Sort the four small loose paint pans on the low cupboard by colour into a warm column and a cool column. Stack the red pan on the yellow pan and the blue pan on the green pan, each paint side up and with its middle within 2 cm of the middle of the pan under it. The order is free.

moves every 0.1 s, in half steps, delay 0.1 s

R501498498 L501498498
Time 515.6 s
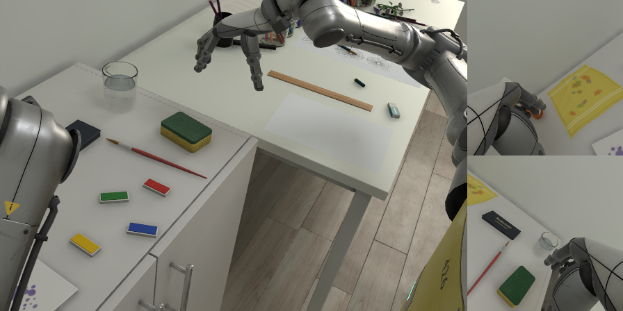C539 R517622462500600500411500545104t509490633i525612635m507613635r489613631e619605475 L432615346500600500589500455104t509510633i525388635m506387635r489387631e462626272

Ri499500500m500498500
Ri497500500m499479498r500489501
Ri494500500m498453484r499455493
Ri493500499m500443458r499438468
Rm501461455r500449443
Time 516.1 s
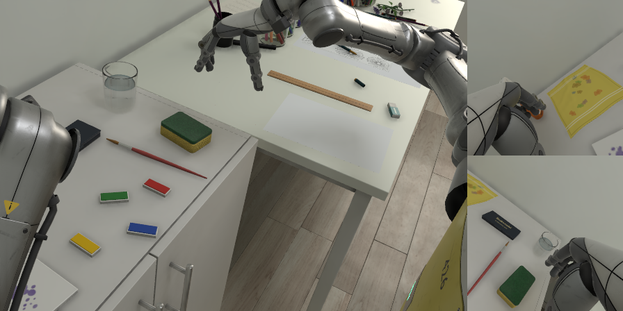C539 R516622462500600500411500545093t509490633i521612635m505586631r488593632e618606475 L432615346500600500589500455104t509510633i525388635m506387635r489387631e462626272

Rm502485469r500478451
Rr501496479
Rm500499493r501500494
Rr501501497
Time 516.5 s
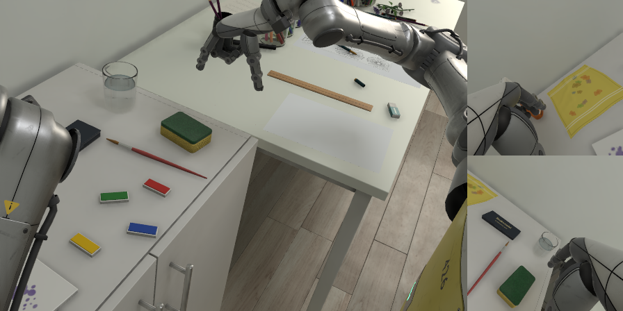C539 R516622462500600500411500545074t509490633i517612634m507547585r488543574e618606475 L432615346500600500589500455104t509510633i525388635m506387635r489387631e462626272

R500498494t501504501i500492502m500500497
R496502486t501508501i499489502
R486508477t502510501i500487501
R474516463t502510500i500489499
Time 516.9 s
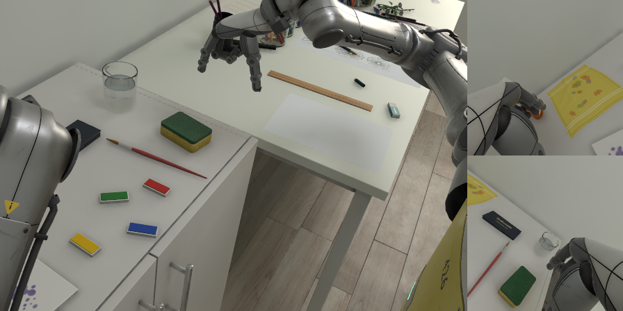C539 R516623461500600500411500545065t509494634i516605636m507547580r489544571e618606475 L432615346500600500589500455104t509510633i525388635m506387635r489387631e462626272

R465524448500502500500t501509500i500490496 L501500496
R456530437t502509497i500491493
R452532431t502509493i500491490
R450534429t503510490i500496495
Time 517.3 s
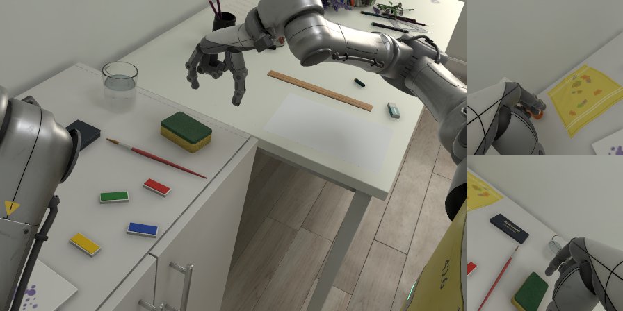C539 R509628452500600499411501546045t512507634i516589631m507547580r489544571e606612475 L432615346500600500589500455104t509510633i525388635m506387635r489387631e462626272

R451534427t501504495i500497496
R452536429502502501500t501504496i500498498
R452538431t500502499i500499500
R455542432t500506500i501494499m500500498r500500499
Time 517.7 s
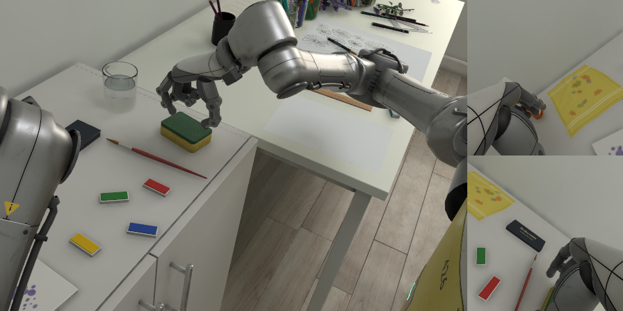C539 R498636437500600500412500547033t514516625i516583624m507547580r489544571e589620471 L432615346500600500589500455104t509510633i525388635m506387635r489387631e462626272

R460546440t500499500i500500499m500500499r500499500
R470546453499502502500t499500500i500500499m500500501
R480544469t500499498i499503500m500500501r500500501
R492534485t500501498
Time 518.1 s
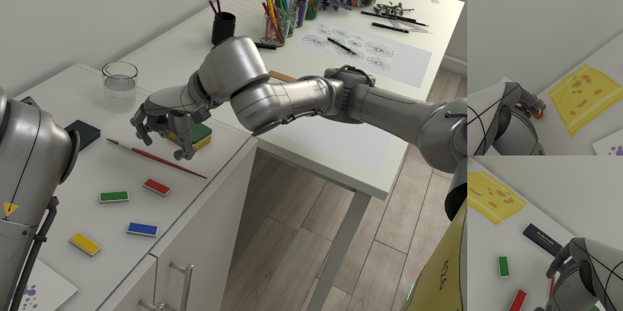C539 R490645425500600500412500548030t514518624i517582623m507547580r489543571e576628465 L432615346500600500589500455104t509510633i525388635m506387635r489387631e462626272

R498522493
R501510498
hold
hold
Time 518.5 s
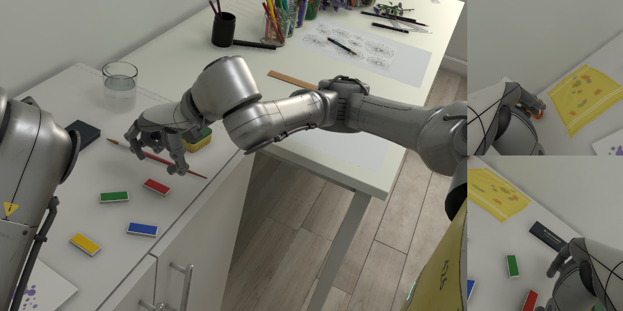C539 R488651423500600500412500548030t514519623i516583624m507547580r489543572e576632463 L432615346500600500589500455104t509510633i525388635m506387635r489387631e462626272

R502498499
hold
hold
R502496499
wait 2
R502498499
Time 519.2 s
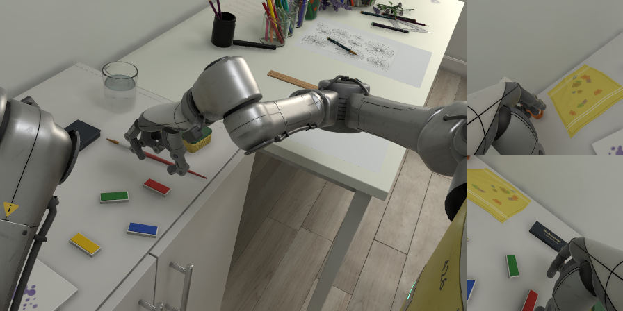C539 R488650423500600500412500548030t514519622i516583624m507547580r489543572e576632463 L432615346500600500589500455104t509510633i525388635m506387635r489387631e462626272

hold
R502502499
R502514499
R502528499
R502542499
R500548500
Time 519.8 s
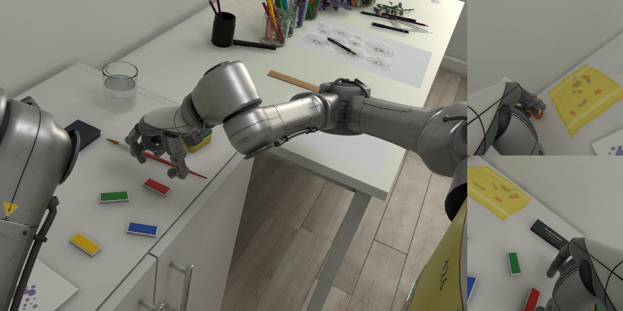C539 R489654423500600500412500548030t514519622i516583624m507547580r489543572e577633462 L432615346500600500589500455104t509510633i525388635m506387635r489387631e462626272

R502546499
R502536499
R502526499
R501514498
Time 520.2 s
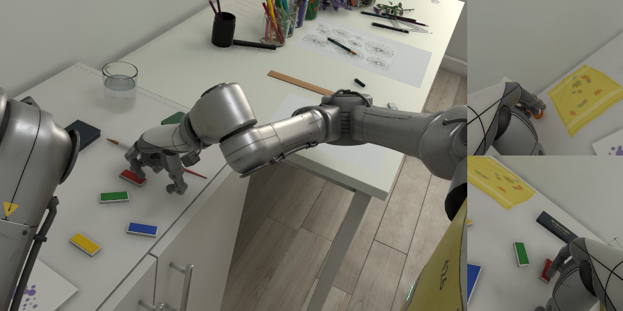C539 R489663423500600500412500548030t514519622i516583624m507547580r489543572e580638461 L432615346500600500589500455104t509510633i525388635m506387635r489387631e462626272

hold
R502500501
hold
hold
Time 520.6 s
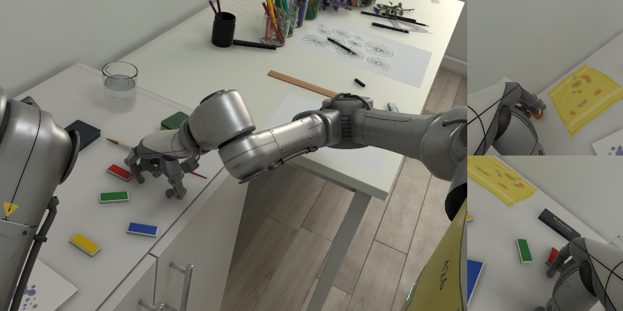C539 R488665423500600500412500548030t514519622i516583624m507547580r489543572e581639460 L432615346500600500589500455104t509510633i525388635m506387635r489387631e462626272

R502492499
R501484498
R501470498
R501460498e485476508
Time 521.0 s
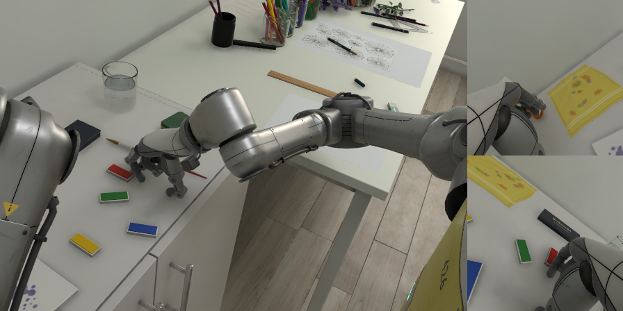C539 R488664423500600500412500548030t514519622i516583624m507547580r489543572e581639461 L432615346500600500589500455104t509510633i525388635m506387635r489387631e462626272

R502452499
R502450499
R501460498
R501474498
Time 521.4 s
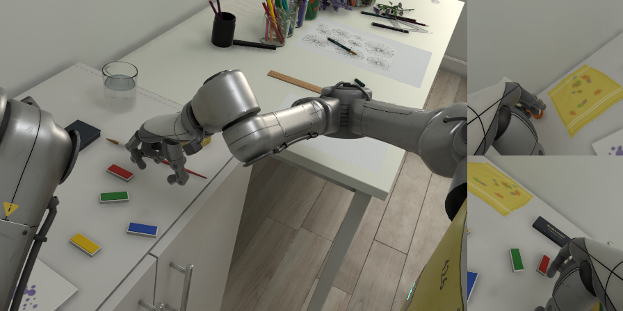C539 R489655423500600500412500548030t514519622i516583624m507547580r489543572e578634462 L432615346500600500589500455104t509510633i525388635m506387635r489387631e462626272

R500486500
hold
hold
R502498499
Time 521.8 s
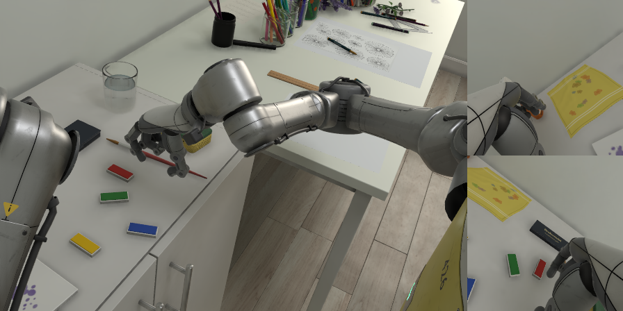C539 R488652423500600500412500548030t514519622i516583624m507547580r489543572e576632463 L432615346500600500589500455104t509510633i525388635m506387635r489387631e462626272

R501498498
R493498504
R479498508
R457498517
R441498522
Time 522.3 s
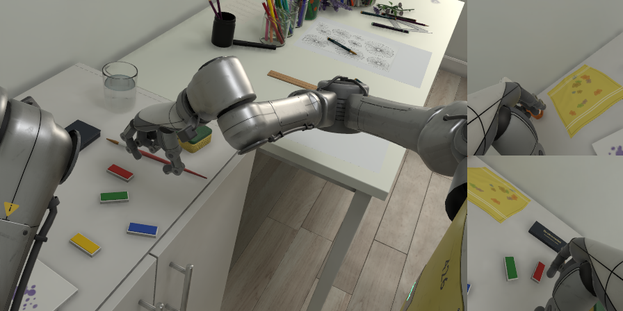C539 R485652424500600500412500548030t514519622i516583624m507547580r489543572e575632462 L432615346500600500589500455104t509510633i525388635m506387635r489387631e462626272

R438498525
R443498523
R457498517
R474498511
